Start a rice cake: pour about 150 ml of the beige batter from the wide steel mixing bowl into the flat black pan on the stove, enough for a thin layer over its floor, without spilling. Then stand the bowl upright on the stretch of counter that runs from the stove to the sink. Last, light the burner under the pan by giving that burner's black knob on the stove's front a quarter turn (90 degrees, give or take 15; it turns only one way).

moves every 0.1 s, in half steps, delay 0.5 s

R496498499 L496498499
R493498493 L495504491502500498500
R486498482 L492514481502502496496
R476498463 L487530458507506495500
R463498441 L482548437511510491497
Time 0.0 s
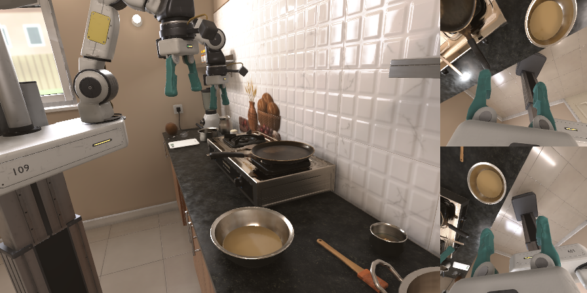C518 R479514383500600500452500412072e409470345 L496534459500600500452500412072e426445452

R453498422 L476562418514512488500
R449498411 L475568412514512488497
R447498411 L475568412514512488500
R447498411 L477570412514512486497
R450498415 L477570412514512486500
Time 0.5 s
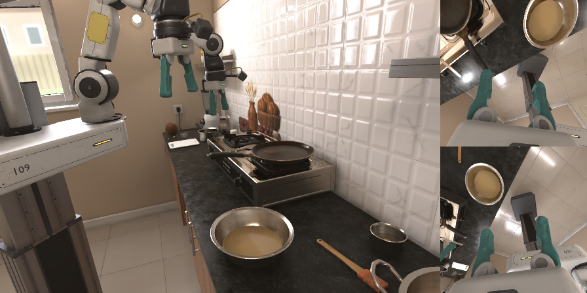C518 R475514376500600500452500412072e404468340 L495540451504600505449506414065e427445449

R452500419 L475570412514512488497
R462500437 L477568412514512488500
R473498456 L477570412516512488497
R485498478 L477572412516512486500
R493498493 L479570415514512486497
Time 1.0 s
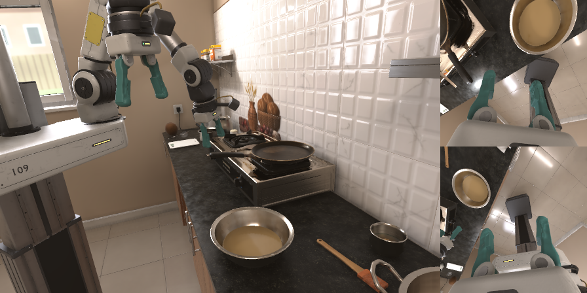C518 R463514353500600500452500412072e388465327 L489559428516597517441523422059e433449438

L479570415514512486500
L479570415514512488497
L486578422514512488500
L494588435514512488500
L507596459509510489500
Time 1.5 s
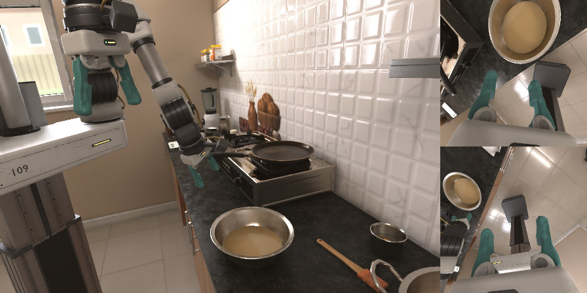C518 R457514343500600500452500413072e380465323 L483578405529592527437540433050e436462413

L522596487505506493500
L528580506502504496500
L524554515
L514528514
L507510509
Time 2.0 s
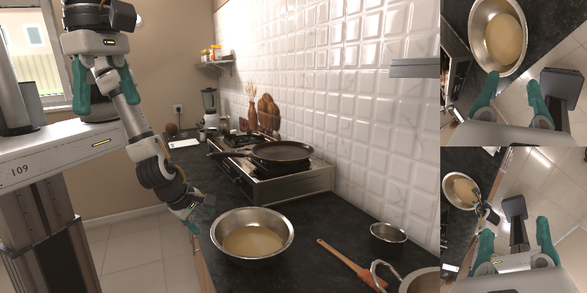C518 R457514343500600500452500413072e380465323 L481597388540585534436553444047e433480395

R496498501
hold
hold
hold
hold
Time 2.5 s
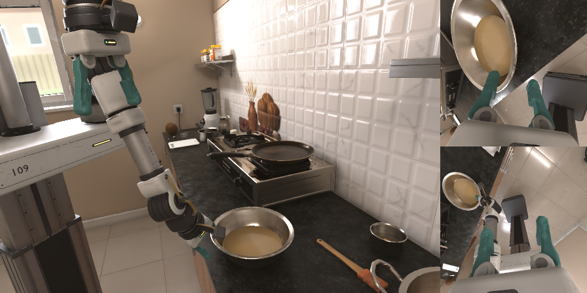C518 R457514343500600500452500412072e380465323 L486613388543583535436555447047e435499390

R499498506 L498496504
R497496506e501494506 L498496504
hold
hold
hold
L503504504
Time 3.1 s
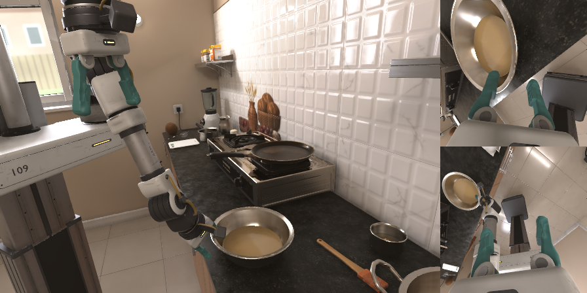C518 R457514343500600500452500413072e380465323 L486612388543583535436555447047e435499390

L507514509
L514528516
L520538519
L524544521
L522544521
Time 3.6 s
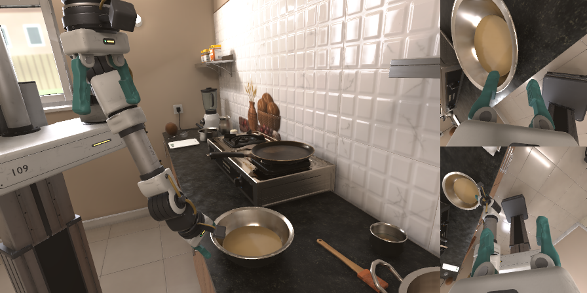C518 R457514343500600500452500412072e380464324 L486613389543583535436555447047e435499390

L516534516e519534512
L511520511
L503508506
hold
hold
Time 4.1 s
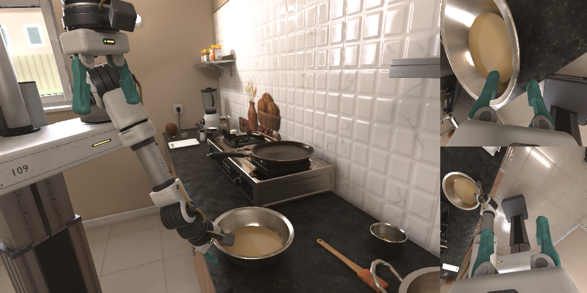C518 R457514343500600500452500412072e380464324 L491621392543583535436555447047e438506391

L498498502500500500460
L500498502500500500460
L500498502500500500460
hold
L498498502500500500469
